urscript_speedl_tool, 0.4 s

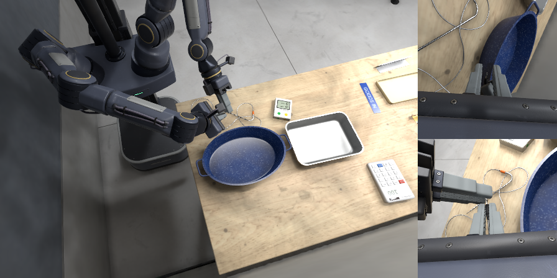R 33 712 412, 50 66 56, 56 25 -79, 5. L 54 715 439, 41 71 -58, 41 -71 -58, 16. Camera 819, -2 91 41, 100 2 0

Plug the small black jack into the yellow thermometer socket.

speedl(in_tool([0.002, 0.000, 0.002, -0.01, 0.00, -0.01]), a=5) # right
rq_move(255) # right
speedl(in_tool([0.082, 0.008, 0.001, 0.15, 0.05, -0.12]), a=5) # left
rq_move(185) # left
